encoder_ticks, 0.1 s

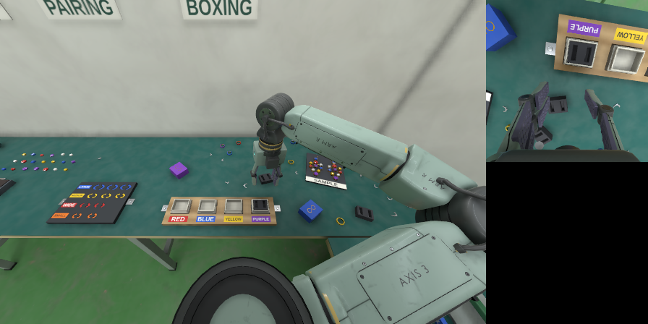R joints 77 102 -74 126 -70 95 44, 584 -75 77, -1 0 -100, -13 99 0, 59. Torso joints 574. Base. Head 0 45. Camera 238 0 506, 71 0 -71, 0 -100 0
2927,3214,1204,3481,1249,3131,2544,59,574,0,0,2048,2047,2560

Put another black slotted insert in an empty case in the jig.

2873,3206,1169,3384,1213,3141,2434,59,574,0,0,2048,2047,2559
